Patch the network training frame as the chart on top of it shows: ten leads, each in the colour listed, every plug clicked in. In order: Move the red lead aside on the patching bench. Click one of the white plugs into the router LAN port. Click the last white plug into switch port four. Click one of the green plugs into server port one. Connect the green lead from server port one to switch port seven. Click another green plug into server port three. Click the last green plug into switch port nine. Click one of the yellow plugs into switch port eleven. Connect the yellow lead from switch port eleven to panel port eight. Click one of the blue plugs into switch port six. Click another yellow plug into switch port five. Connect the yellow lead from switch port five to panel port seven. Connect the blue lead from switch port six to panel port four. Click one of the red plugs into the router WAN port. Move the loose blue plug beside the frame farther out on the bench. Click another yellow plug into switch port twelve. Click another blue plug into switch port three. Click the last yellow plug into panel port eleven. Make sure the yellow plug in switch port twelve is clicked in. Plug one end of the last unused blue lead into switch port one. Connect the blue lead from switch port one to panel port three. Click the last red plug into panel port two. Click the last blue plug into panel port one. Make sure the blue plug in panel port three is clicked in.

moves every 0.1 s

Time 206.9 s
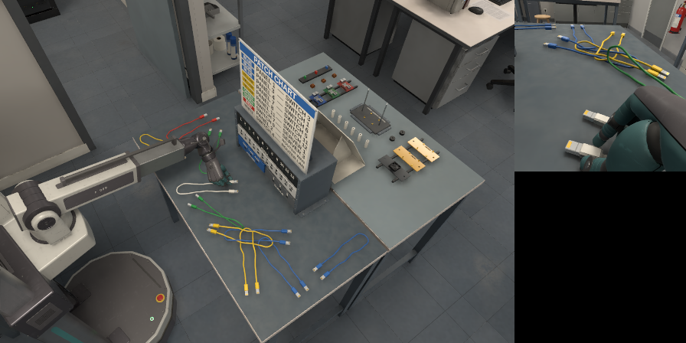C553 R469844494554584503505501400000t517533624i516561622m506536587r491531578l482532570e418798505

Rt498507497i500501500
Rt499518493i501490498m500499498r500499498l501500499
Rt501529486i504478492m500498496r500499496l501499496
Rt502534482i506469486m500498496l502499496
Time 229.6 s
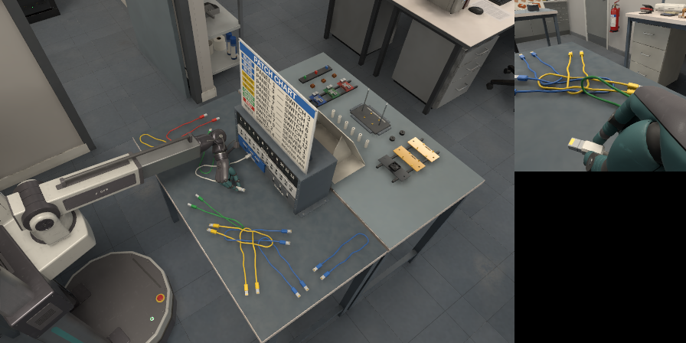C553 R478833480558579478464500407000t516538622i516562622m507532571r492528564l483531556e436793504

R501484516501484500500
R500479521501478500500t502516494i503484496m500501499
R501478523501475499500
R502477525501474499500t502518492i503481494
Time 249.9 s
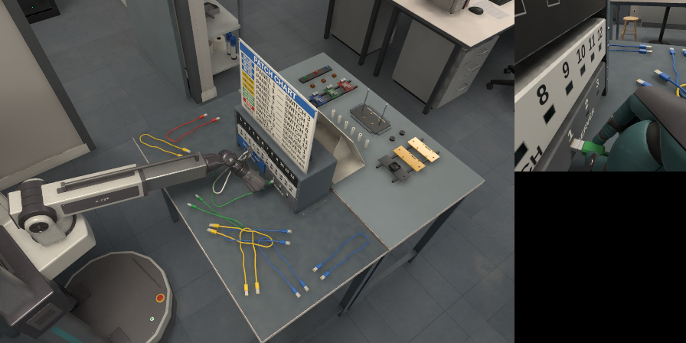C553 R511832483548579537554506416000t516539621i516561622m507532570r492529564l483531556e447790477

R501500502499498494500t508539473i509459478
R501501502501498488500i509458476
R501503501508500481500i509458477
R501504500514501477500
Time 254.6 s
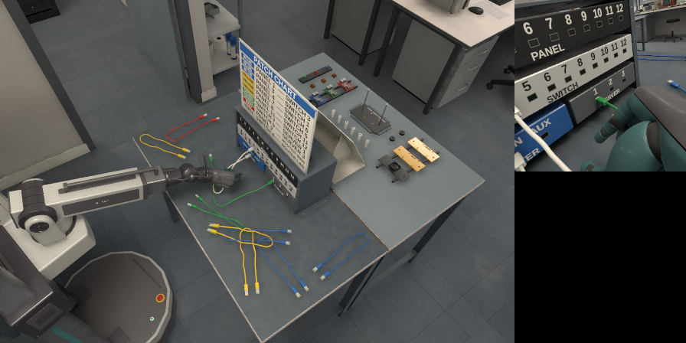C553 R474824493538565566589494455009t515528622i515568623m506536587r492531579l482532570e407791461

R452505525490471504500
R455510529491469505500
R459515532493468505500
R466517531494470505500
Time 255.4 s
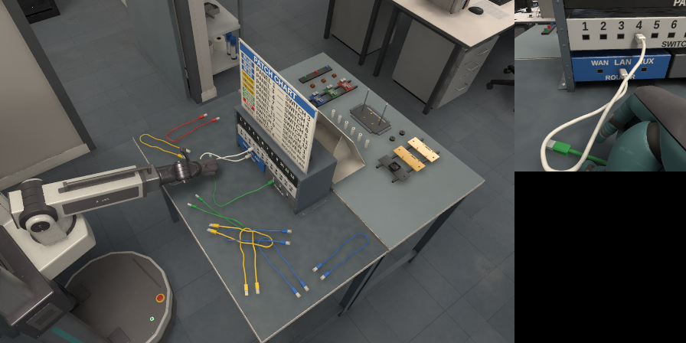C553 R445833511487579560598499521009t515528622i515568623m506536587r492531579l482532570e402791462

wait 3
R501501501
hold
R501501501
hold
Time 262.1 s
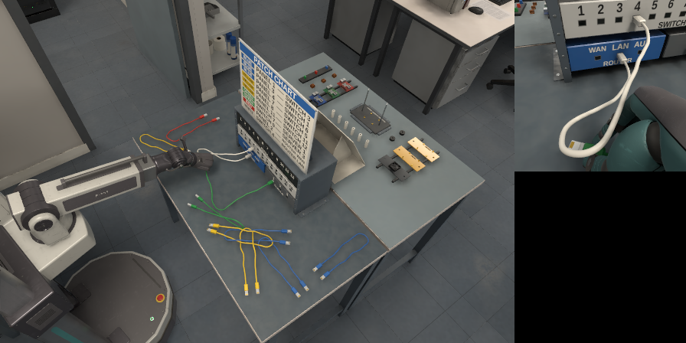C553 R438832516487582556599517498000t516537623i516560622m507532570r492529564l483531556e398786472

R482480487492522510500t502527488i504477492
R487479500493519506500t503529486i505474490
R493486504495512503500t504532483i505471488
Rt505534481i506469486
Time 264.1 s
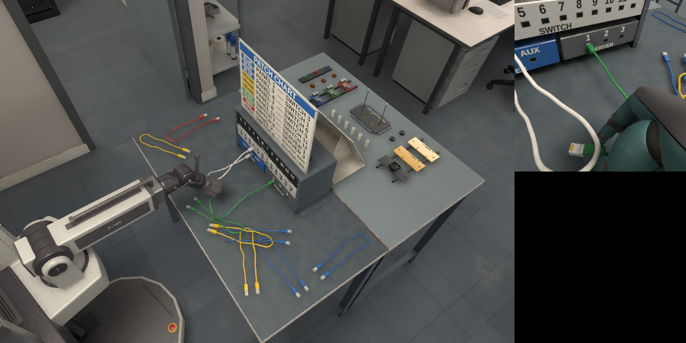C553 R456825476493585552594523475000t514537623i516560622m507532570r492529563l483531556e412776440

hold
hold
hold
hold
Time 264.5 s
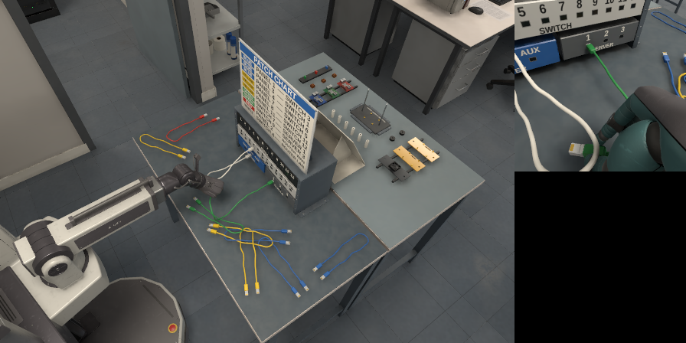C553 R455825477493585552594523475000t514537623i516560622m507532570r492529563l483531556e412776439

R495484506499504500500
R487468513498507500500
R481457517497510499500t503520492i503483495
R481451516498513498500t503524489i503480493
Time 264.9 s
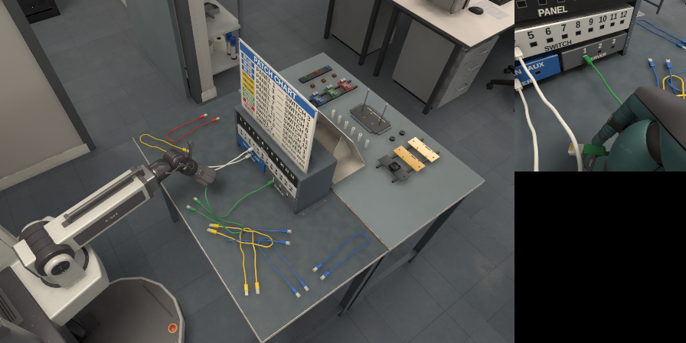C553 R449810482500587550590521463000t514537623i517560622m507532570r492529563l483531556e406766446

R492452508499516496500t504527488i503477492
R507458497499518495500t505529486i504474490
R528475485500517495500t505532484i505471488
R544492477500515494500t506534481i504469486
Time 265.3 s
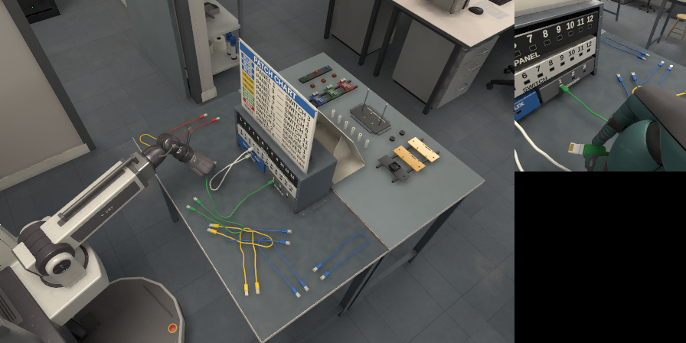C553 R456795478519586547579515441000t513537623i516559622m507532570r492529563l483531556e404753451

R553504480500515493500
R554510491501516492500
R552517509501515491500
R548523523501514490500
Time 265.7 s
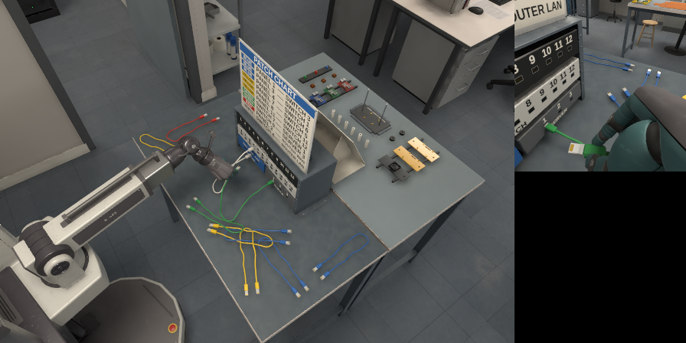C553 R479800478538582542566507425000t513537623i517560622m507532570r492529563l483531556e419759456

R546526530502513490500
R544527530502512491500
R539526527501508494500
R531523522501504497500
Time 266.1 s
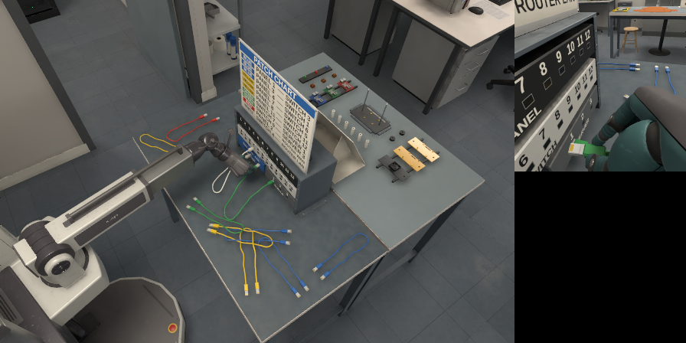C553 R497811490552577537555503416000t513538623i517560622m507532570r492529563l483531556e434772474

R518514512
R506504503500501499500
Rt505531484i504472488
Rt504522490i503480493l501500500
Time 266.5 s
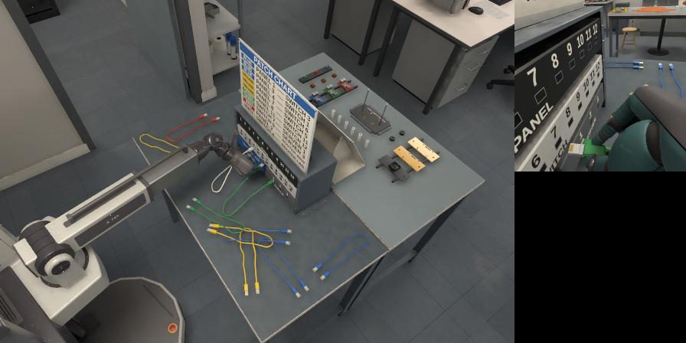C553 R500813491554576536554503416000t513538623i518560622m507532570r492529563l483531556e437776478

R501501500t503518493i502485495
hold
Rt503517493
hold
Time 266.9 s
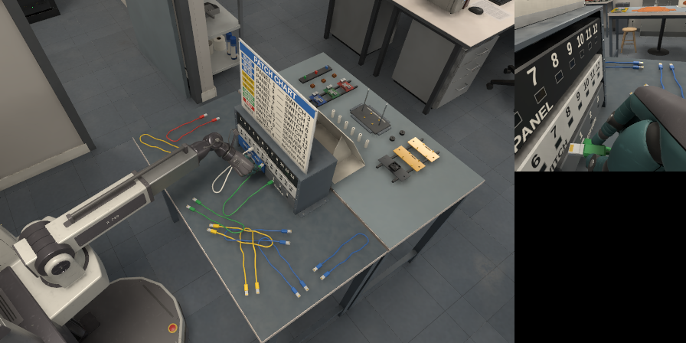C553 R500813491554576536554503416000t513538623i517561622m507532570r492529563l483531556e437776478

R502500501501501502500t503516494i501485496l500500501
R504500502503503504500t503515495i501486496
R505500503504504505500t503513495i501486496
R505500503505505506500i501488497l501500501
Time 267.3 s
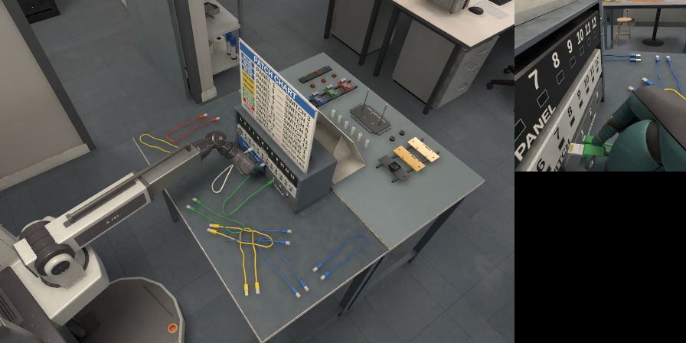C553 R501814492551577538549510414000t513536623i517560622m507532570r492529563l483531556e440774479

R505499503504504505500i501489497
Ri501490497
R501500500t502515495
hold
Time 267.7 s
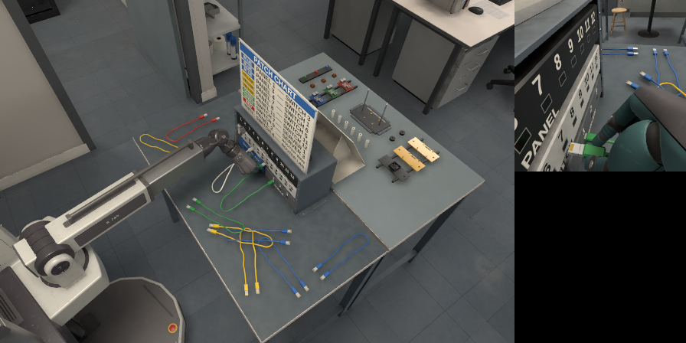C553 R502813493549578538547513413000t513536623i516560622m507532570r492529563l483531556e443772480

hold
Ri502491498
hold
R501500499t501514495
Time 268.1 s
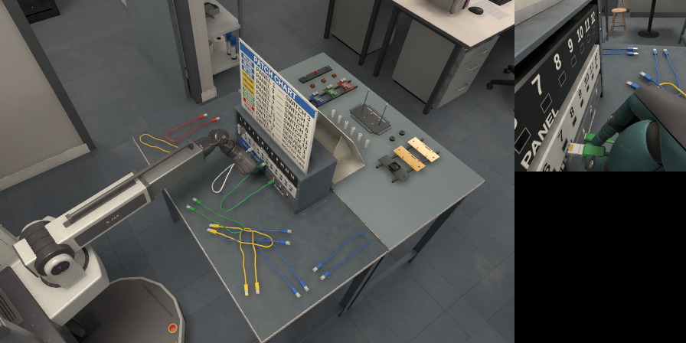C553 R502813493549578538547513413000t513536623i517560622m507532570r492529563l483531556e443773480

hold
hold
hold
hold
R500500499
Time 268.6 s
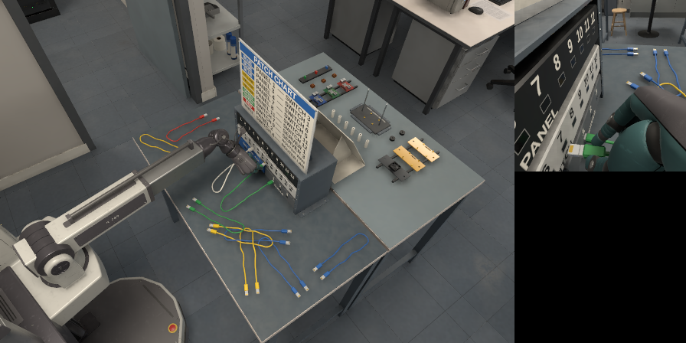C553 R502813493549578538547513413000t512536623i517560622m507532570r492529563l483531556e443773480

R501500499
R502500499
R502499499
R502499499
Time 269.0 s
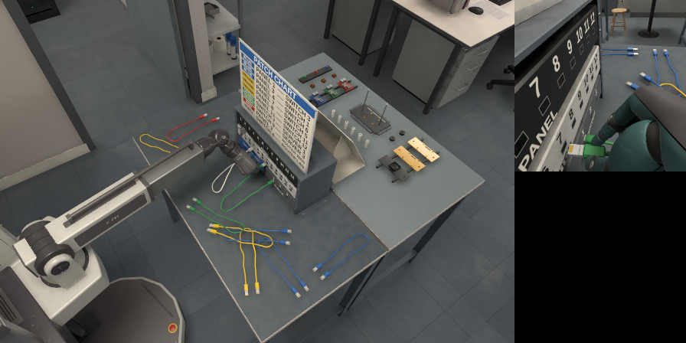C553 R502813492549578538547513413000t512536623i517560622m507532570r492529563l483531556e443772479

hold
hold
hold
R502500501
R504500502
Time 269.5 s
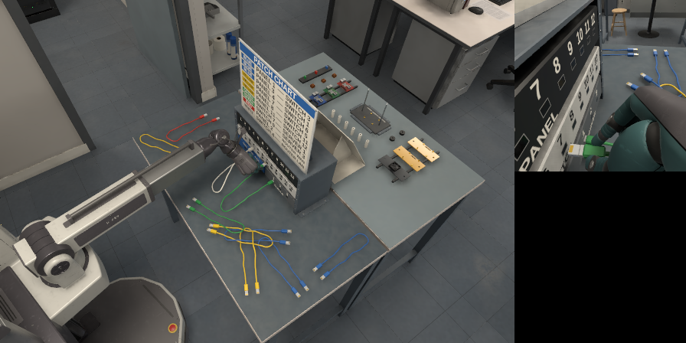C553 R503813492549578538547513413000t512536623i517560622m507532570r492529563l483531556e444772480

R504500502
hold
R501500501
R501501501
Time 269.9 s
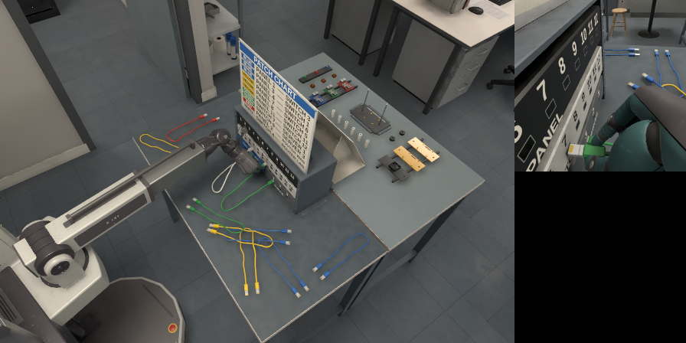C553 R504813493549578538547513413000t512536623i517560622m507532570r492529563l483531556e445772480

R502501501
R502501500t503514495r499500500
R502500499
R502499500
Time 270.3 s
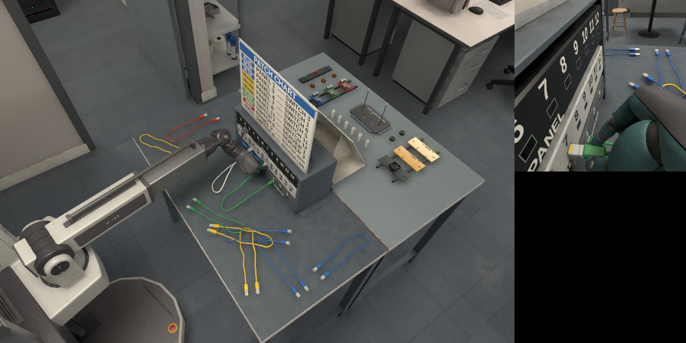C553 R504813493549578538547513413000t512536623i517560622m507532570r492529564l483531556e445773480

R501498501
R501498502
R501500502r500500499
R501502502
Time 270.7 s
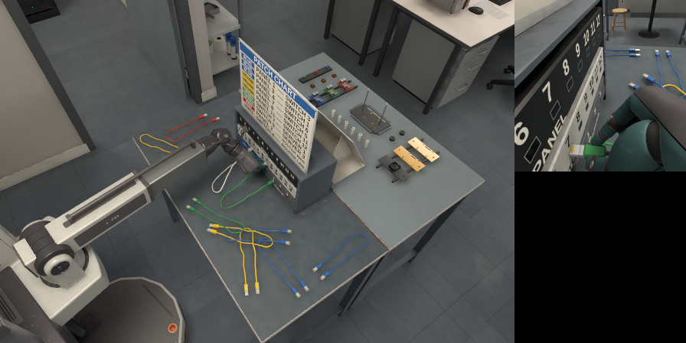C553 R504813493549578538547513413000t512536623i517560622m507532570r492529564l483531556e445772481

R502503501t504516494i501489497
Rt504518493i501486496
R502501501t504519492i502484495
R502500502t505521491i503482494
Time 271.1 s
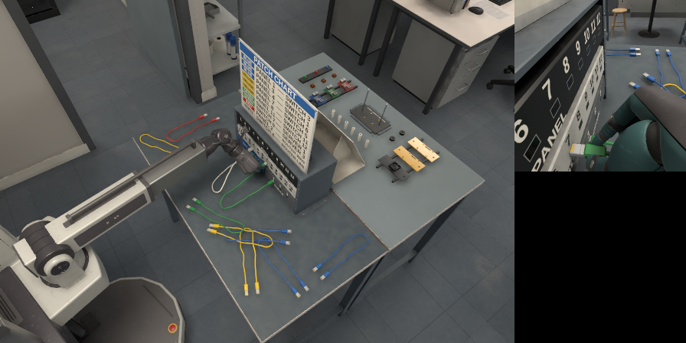C553 R504813494549578538547513413000t512537623i516561622m507532570r492529564l483531556e445772481

Rt505522490i503479493
Ri503478492
R501500501
Ri503478493
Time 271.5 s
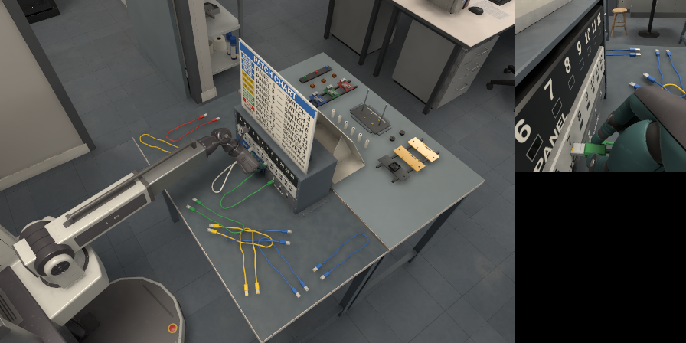C553 R505813494549578538547513413000t513539622i518561622m507532570r492529564l483531556e446772481

hold
hold
R501500502496495494500t505524489i504477491m500500501l501500501
R501499503493491487500t508537479i507464482m500500502l501500502
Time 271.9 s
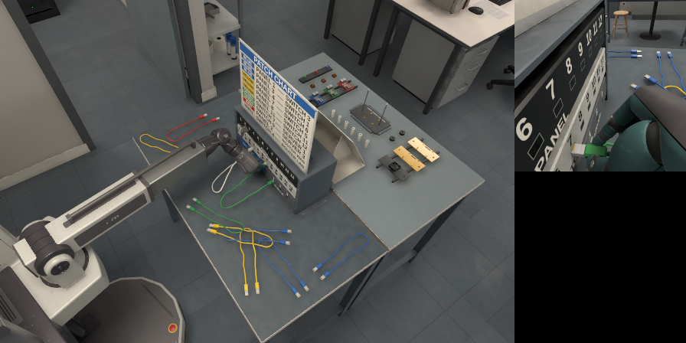C553 R505813494551577538550510414000t512538622i516560622m507532570r492529564l483531556e444773481

R500501503500494482500t510543472i509457475m500500501
R500503502510498479500i508455473l501500501
R500504502515500477500m500500499
R500504502515501479500i510454473
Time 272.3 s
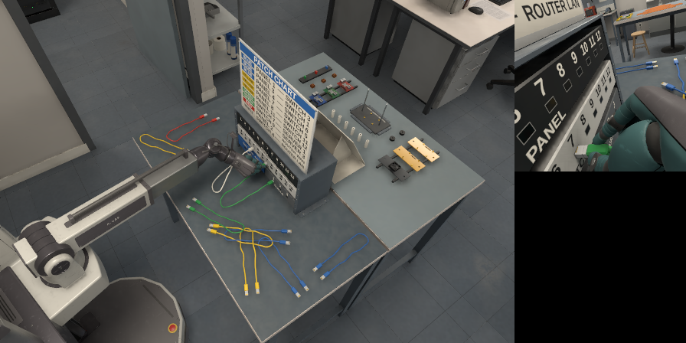C553 R505813494566560545555502416000t512540621i516562622m507532571r492529564l483530557e435785476

R502503503510501487500t510541472i510455474
R505501504505501496500
R506499505503501500500
R506499507503501501500
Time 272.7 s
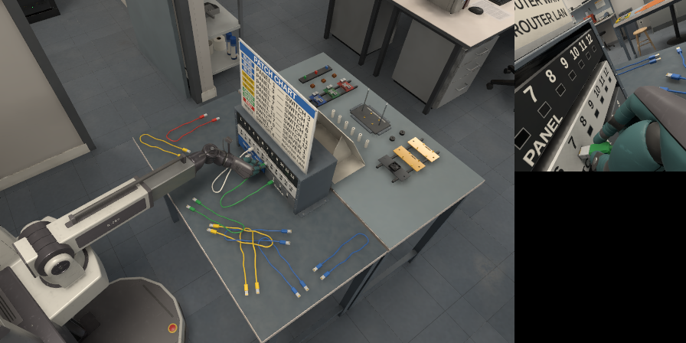C553 R504813495575544550553506415000t510542620i516564622m507533570r492529564l483530557e433790476

R505501509504502502500
R505502509504502502500
R506502507503501501500
R507502505502500501500
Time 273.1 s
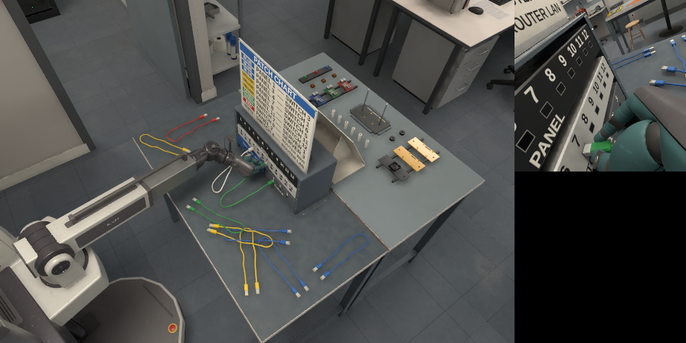C553 R505813496575543549550512414000t510545620i515565623m507533570r492529564l483530557e434789478

R509502504502500501500
R510501503502500501500
R509500505
R508500508
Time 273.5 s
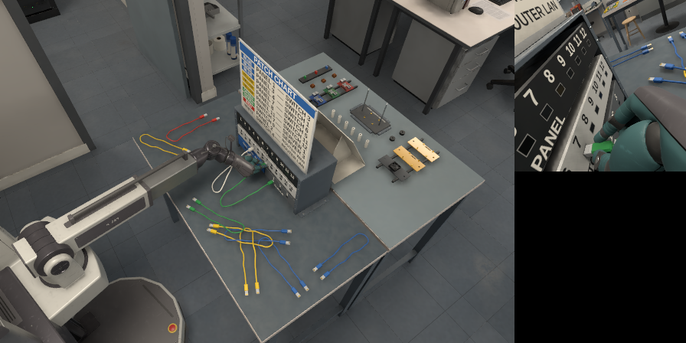C553 R505813496575544550549514414000t508545619i515565623m507533570r492529564l483530557e435788478

R507501510
R507502510
R508502507t513535476
R509502505
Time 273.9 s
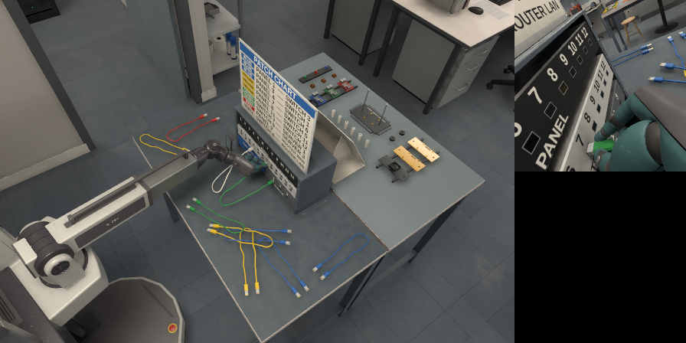C553 R506813497575544549548514414000t508546619i515567623m507533570r492529564l483530557e436788479

hold
hold
R505501502t513531480i509455479m500500501r499500500l500500501
R502500499t510515492i506469490m500500506r499501504l501499504
R501500499t507494501i501489498m500502512r499501506l500501507
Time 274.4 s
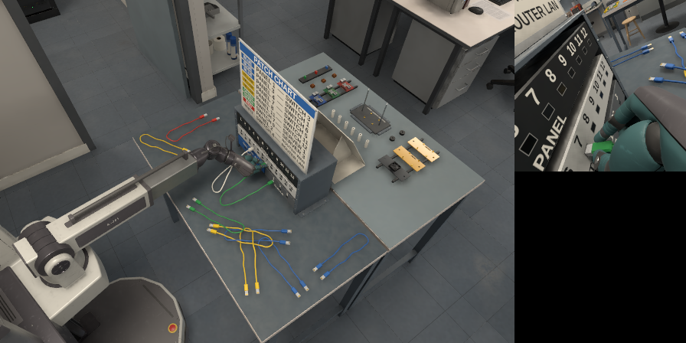C553 R506813496575544550549514414000t509543620i515565623m507533572r492529567l483530559e435787478

Rt506488503i500498500m499503514r499502512l500501509
R500500500t506488502r500502510
R498502497499499499500t504490502i500499500m500502507r500503509
R495504493494496496500t501497501m500501503l500502505
